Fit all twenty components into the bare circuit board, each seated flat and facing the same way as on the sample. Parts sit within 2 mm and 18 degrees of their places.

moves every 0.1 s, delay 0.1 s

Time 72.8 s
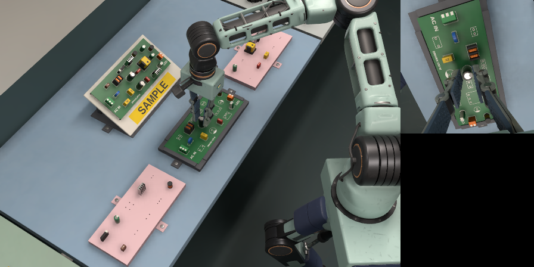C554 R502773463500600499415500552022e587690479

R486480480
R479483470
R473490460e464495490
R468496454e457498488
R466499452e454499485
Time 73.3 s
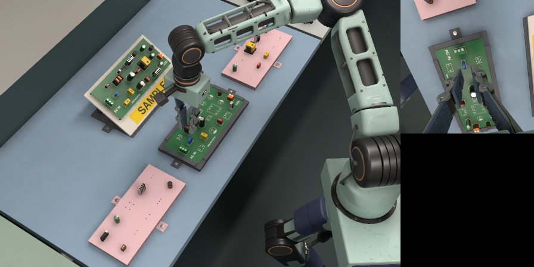C554 R489766445500600499415501552018e571686473

R466500451500500500500e454500482
R466500450e454501478
R467500451e456502476
R466499450e457503473
R465500450e457505469
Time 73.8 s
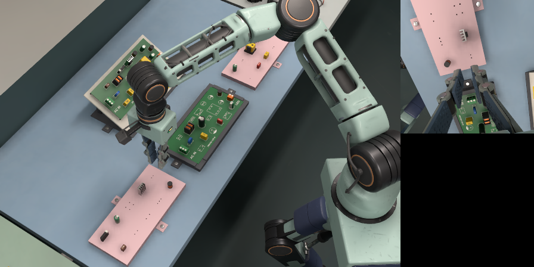C554 R470766418501600500415501552018e546687460

R466500452e459506467
R467500452e462507465
R466500451e462508460
R467501452e466510459
R470505458
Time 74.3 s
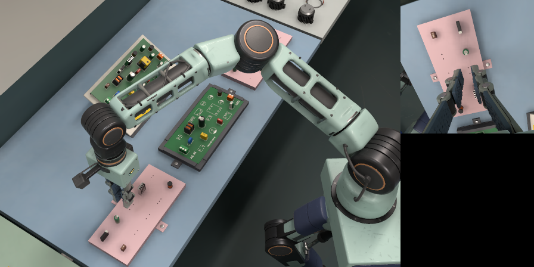C554 R452766391502600500415501552018e524691439

R475509464
R484513478
R492517489
R496519497500500501500
R498519500
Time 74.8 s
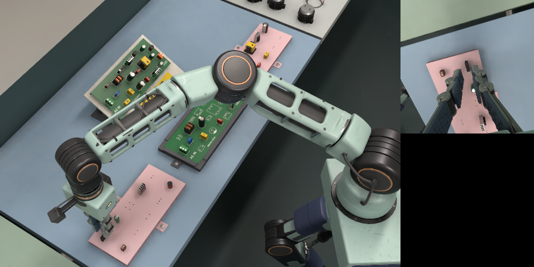C554 R444773380501600500415501552018e516697428

R500516501
R500513501
R500508500
R500504500
hold
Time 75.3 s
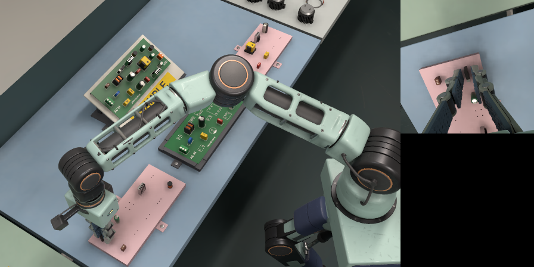C554 R444779380501600500414501552018e515700429

hold
R500500500500500500482
hold
hold
hold
hold
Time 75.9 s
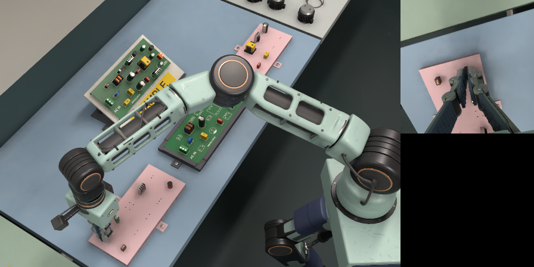C554 R444779380501600500414501552005e515700429

hold
hold
hold
R500495500
R500490501
R501483502500501500500
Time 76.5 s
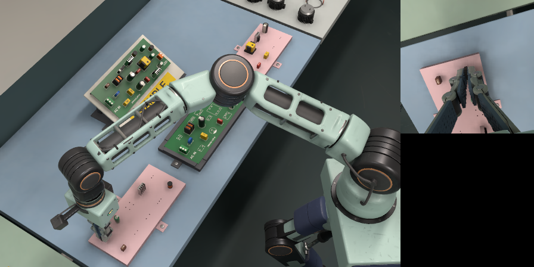C554 R444777380501600500414500552005e516699429

R503478504500503500500
R506475510500511500500
R511475519500520499500
R518479531500531499500
R523486539500540499500
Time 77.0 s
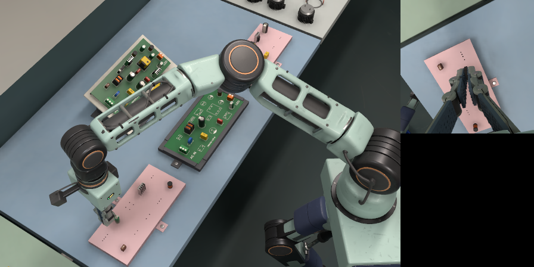C554 R449765388500600500434500575005e522690435

R526493545499546499500
R527498548499548499500
R528499548500549499500
R528500548500549498500e535482523
R528500549500549498500e535483520
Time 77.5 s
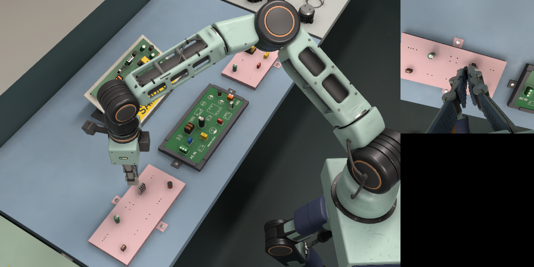C554 R464763414501600500520500598005e542678451

R527500548500549499500
R528500548500550499500
R528500549500550499500
R527500549501550499500
R528500548501549499500
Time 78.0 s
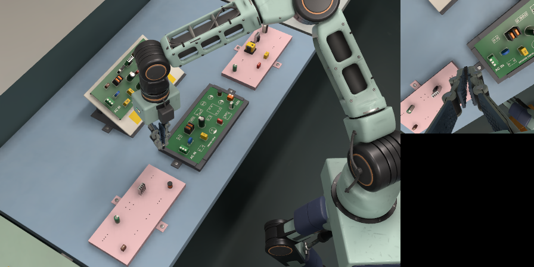C554 R479763441502600499591499541005e561667456

R528500549501549499500
R528500548501548500500
R524503542501543500500
R521506536501537499500
R513510524501524499500
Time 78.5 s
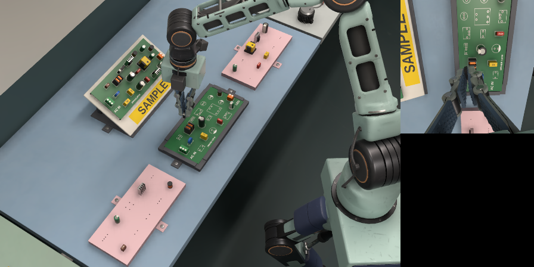C554 R494765465502600499591498458005e573661455

R506513512501512500500
R502515505501505500500
R500514501
R500512500
R500510499
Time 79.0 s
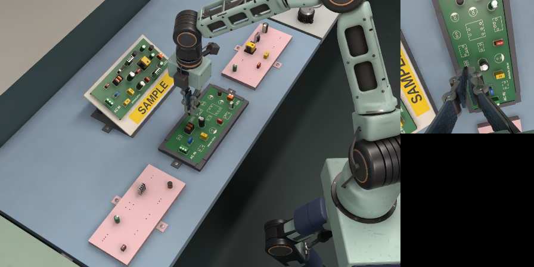C554 R495772468502600500586498448005e572663457

R500506499
R500503500
hold
hold
hold
R500505501
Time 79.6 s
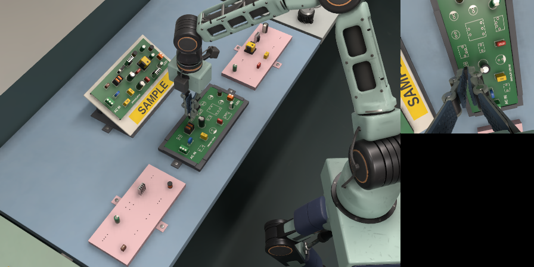C554 R495774468502600500586498448005e571663457

R500510501
R500510500
R500508499
R500507499
R500506500
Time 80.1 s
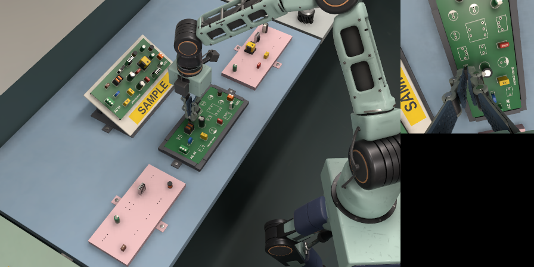C554 R495778468502600500586498448005e570665459

hold
R500501500
hold
hold
R500501500500500500510
R500501500500500500507
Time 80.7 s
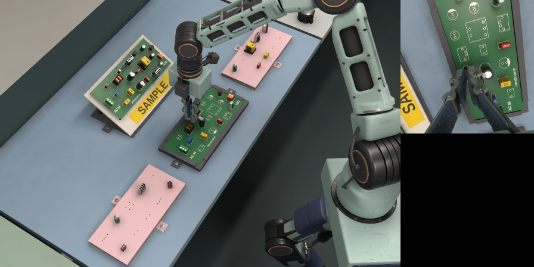C554 R495779468502600500586498448005e570666459

hold
hold
hold
hold
R500495500
R500489500
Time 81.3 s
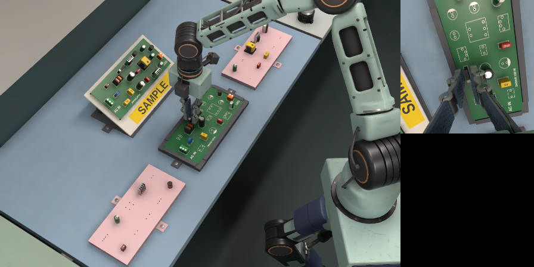C554 R495779468502600500586498448013e570665459

R498483497
R496479492500501500513
R490478482
R484480471
R477486459
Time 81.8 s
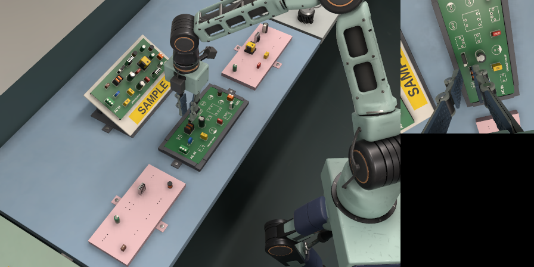C554 R491768460502600500585499448026e569661454

R472492450
R469497444
R469500443
R469500442
R469501444499499501500
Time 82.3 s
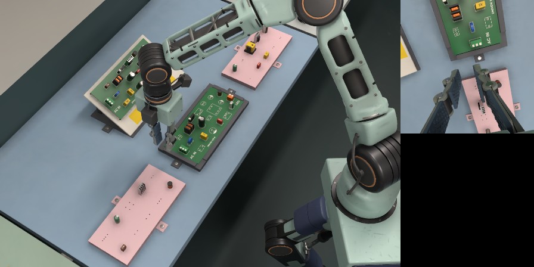C554 R475766431502600501585498448026e553662444

R473504451
R477509457
R485513473
R492516486
R497517496
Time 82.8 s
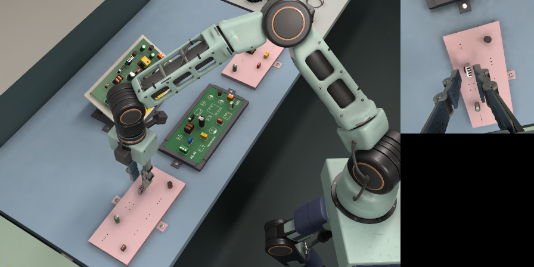C554 R464771412502600500586498448026e540668438

R499518499
R500516501
R501513500
R500507500
R500503500
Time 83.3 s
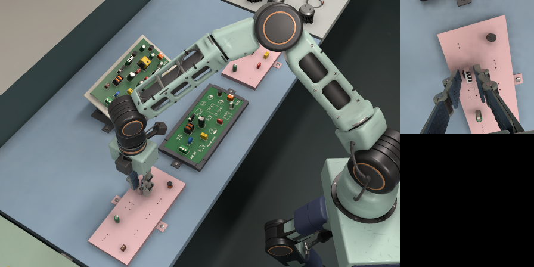C554 R464779411502600500586499449026e537671438

hold
hold
hold
R500500500500500500481
hold
hold
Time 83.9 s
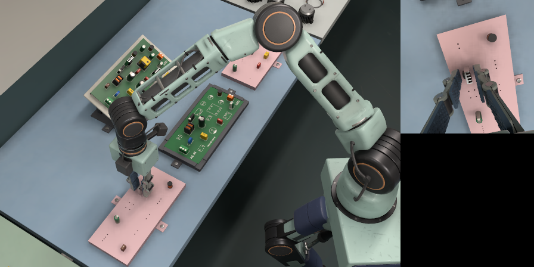C554 R464779411502600500586499449017e537671438

hold
hold
hold
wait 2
R500495500
R500489501
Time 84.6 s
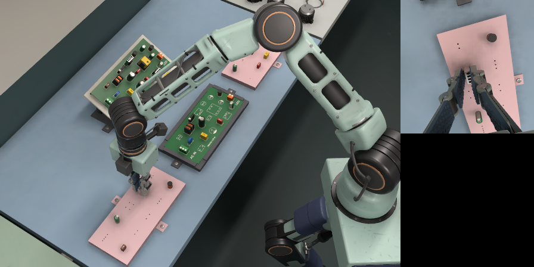C554 R464778411502600500586499449013e537670438

R501482502
R503478503
R509475509
R517476517
R526481528
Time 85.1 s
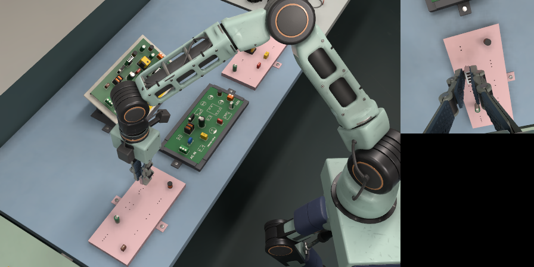C554 R468766416501600500586499448013e545664439

R533486536
R538493541
R540498543
R540500543
R541500545
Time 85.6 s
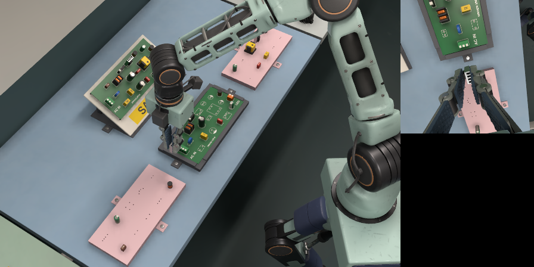C554 R489763438501600499586499448013e567655446

R541500544e535491502
R541501545
R541500544
R541501544
R536504539
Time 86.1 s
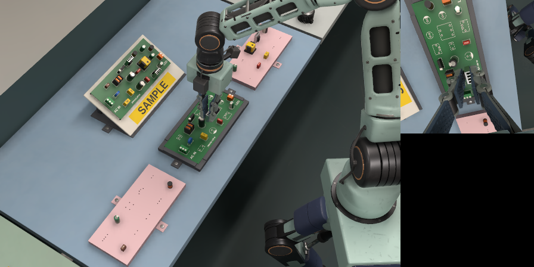C554 R511763462500600499586499448013e587652447

R530507532
R519510521
R510513511
R503514504
R500514501
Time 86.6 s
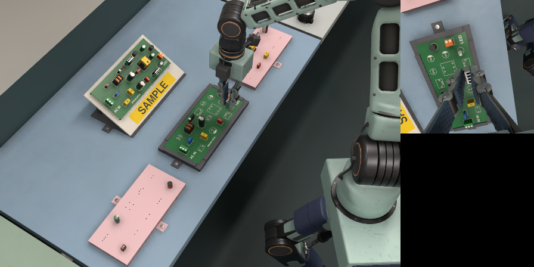C554 R521769472501600499586498448013e592654451

R500512500
R500510499
R500507499
R500503500
hold
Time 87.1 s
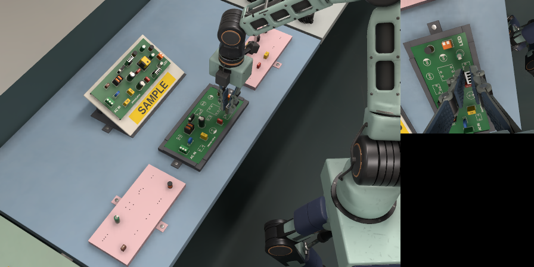C554 R521773472501600499586498448013e591655453

hold
R500504500
R500509500
R500510500
R500508500
R500507500
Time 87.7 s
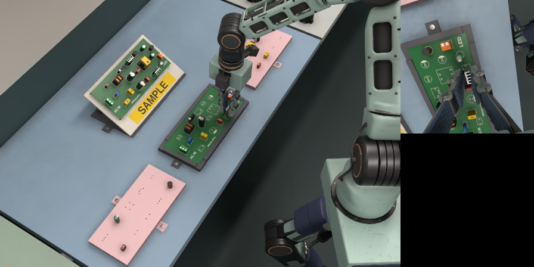C554 R521777472501600499586498448013e589657455

R500506500
hold
hold
R500501500500500500510
R500501500500500500505
hold
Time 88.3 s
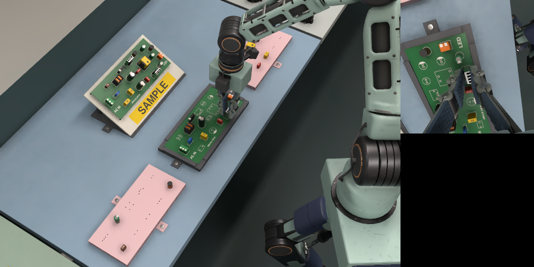C554 R521779472501600499586498448015e589657455

hold
hold
hold
R500495500
R501489502500499500500
R504483508500494500500
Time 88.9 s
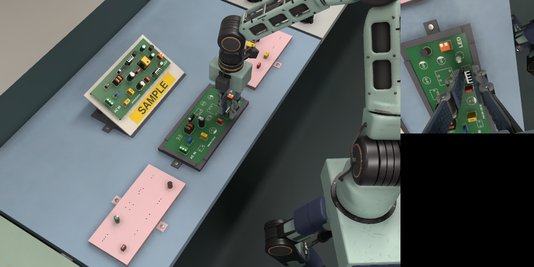C554 R521776472501600499586499449018e590657454

R509479516500488500512
R515479528500479500500
R521481538500471499500
R525487546500465499500
R528493550500461500500
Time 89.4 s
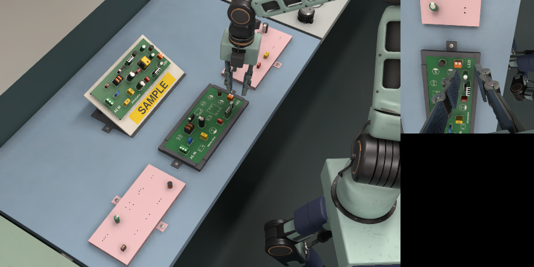C554 R530766489501600500600499491030e602660458

R529498553500459500500
R529500554500458500500
R529501553500458499500
R529502552500460499500
R525505547501463500500
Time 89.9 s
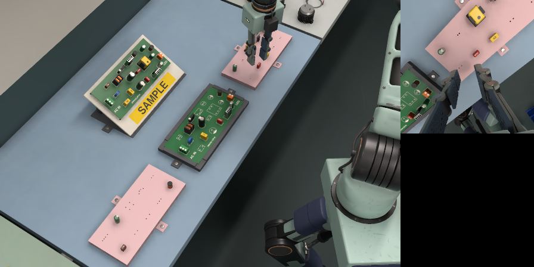C554 R546766517501600498577500564030e614676469

R521509538501469500500
R514514525501480500500
R506518513501490500500
R501519505
R499518501501499500500
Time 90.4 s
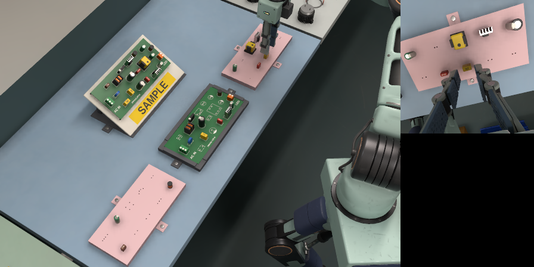C554 R552774530500600498552501585030e617686474

R500516500
R500514500
R500509500
hold
R500500500
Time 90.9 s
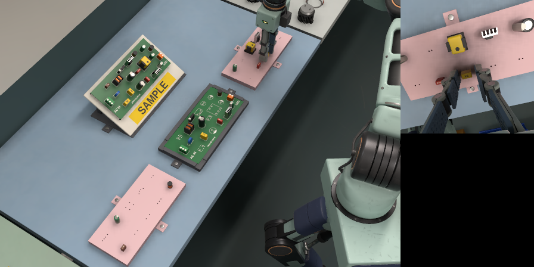C554 R552780530500600499552501585030e617688475

R500500500
hold
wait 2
R500500499500500499480
hold
hold
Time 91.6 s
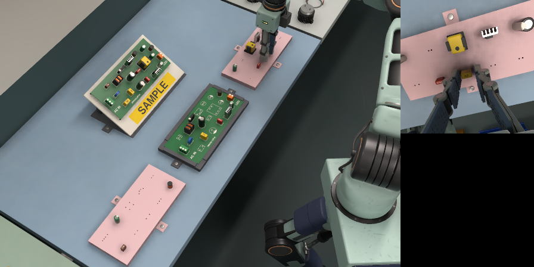C554 R552780529501600499552500585018e616688475

hold
hold
R499500500500500500492
hold
R500500500
hold
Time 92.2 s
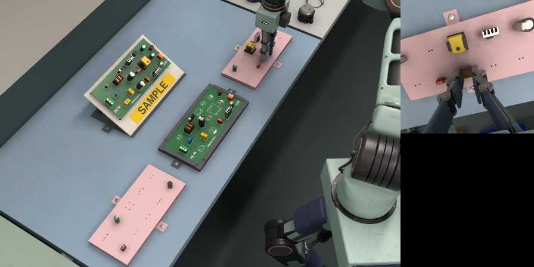C554 R552780529501600499552500585017e616688475

R500499500
R500495500
R500490500
R499483499
R498478496
R493475488
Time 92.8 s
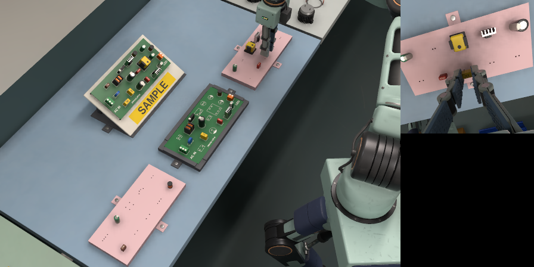C554 R551773529501600499552500585017e616685474

R488476478
R480480466
R474486457
R471493452
R469498448
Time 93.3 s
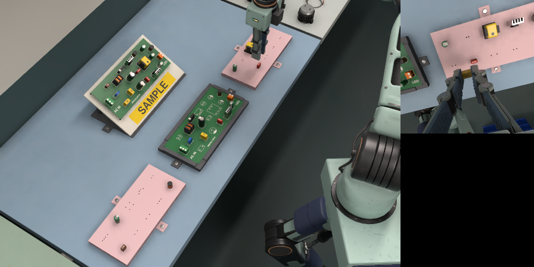C554 R540763509502600500552499585017e614674468

R468499446
R469500447
R468500446e482490496
R468500446e479492497
R469500447
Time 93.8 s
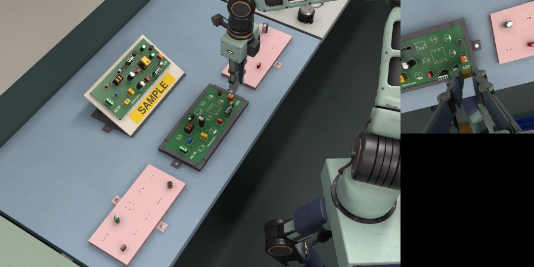C554 R523763480502600500552499585017e604666464

R469500447
R469500447
R470501448
R471503452
R476507460
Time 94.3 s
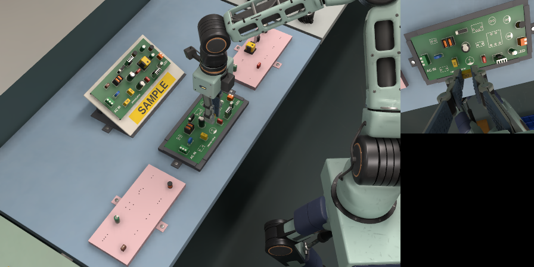C554 R506764452502600500552499585017e586662460

R486510475
R493512487
R497514496
R499514500
R500513500
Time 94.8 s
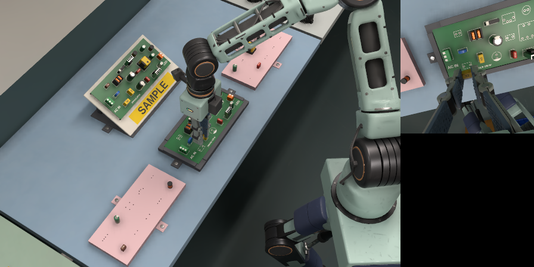C554 R502771444502600500552499585017e579664460

R500510500
R500506500
hold
hold
hold
R500505500e499505504
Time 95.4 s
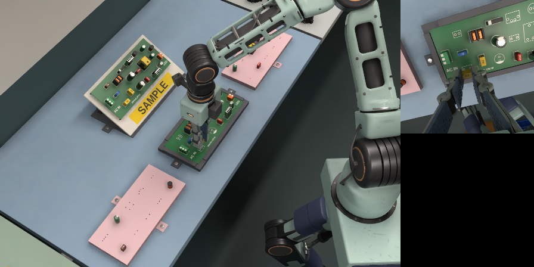C554 R502774444502600500552499585017e578665461

R501510500
R500510500
R500507500
R500506500
R500506500
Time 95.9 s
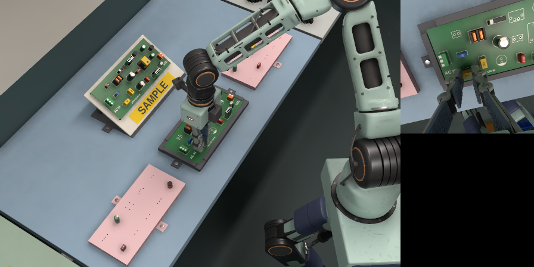C554 R502778444502600500552499585017e576668463

hold
R500501500
hold
hold
R500500500500500500510
R500500500500500500505
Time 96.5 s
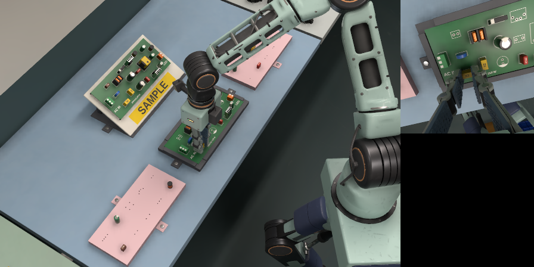C554 R502779444501600500552499585018e576668463

hold
hold
hold
hold
R500496500
R500490500
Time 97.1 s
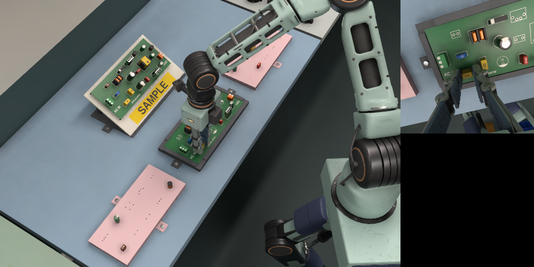C554 R502779444502600500552499585022e576668463

R500483500
R499479499500500500503
R495478493
R491480486
R484485476
